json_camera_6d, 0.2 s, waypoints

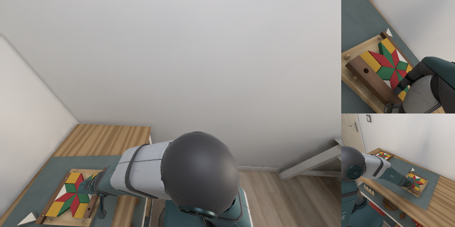R -338 349 521, -10 60 79, -99 -10 -5, 10, tips 15 29 124, 15 64 126, 7 44 69. Base. Camera 680, 0 -71 -71
{"arm": {"position": [-0.338, 0.349, 0.521], "rotation": [-0.051, 0.794, -0.606, -0.994, -0.100, -0.048], "gripper": 0.010, "thumb": [0.015, 0.029, 0.124], "index": [0.015, 0.064, 0.126], "middle": [0.007, 0.044, 0.069]}, "base": [0.000, 0.000, 0.000]}

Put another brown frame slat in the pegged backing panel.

{"arm": {"position": [-0.340, 0.352, 0.522], "rotation": [-0.051, 0.794, -0.606, -0.994, -0.100, -0.048], "gripper": 0.000, "thumb": [0.015, 0.033, 0.123], "index": [0.015, 0.060, 0.125], "middle": [0.007, 0.044, 0.069]}, "base": [0.000, 0.000, 0.000]}
